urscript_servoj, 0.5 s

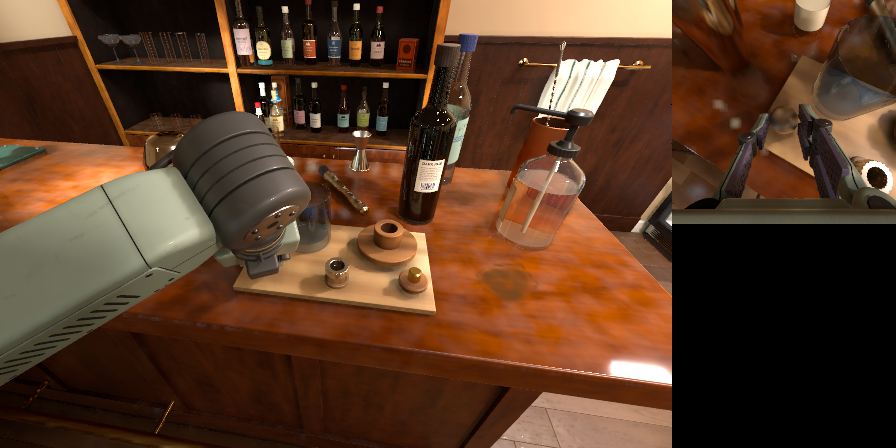R joints -104 103 44 141 80 94 -70, 539 165 47, 54 28 -80, 46 -89 0, 36. Torso joints 597. Base. Head 8 37. Camera 242 12 340, 79 11 -60, 14 -99 0
servoj([-1.8126, 1.8061, 0.7604, 2.4600, 1.3977, 1.6462, -1.2292])
rq_move(178)
set_torso([0.597])
set_base([0.000, 0.000, 0.0000])
set_head([0.1372, 0.6473])

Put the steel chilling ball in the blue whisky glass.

servoj([-1.8027, 1.8275, 0.7340, 2.4112, 1.3547, 1.6666, -1.1993])
rq_move(204)
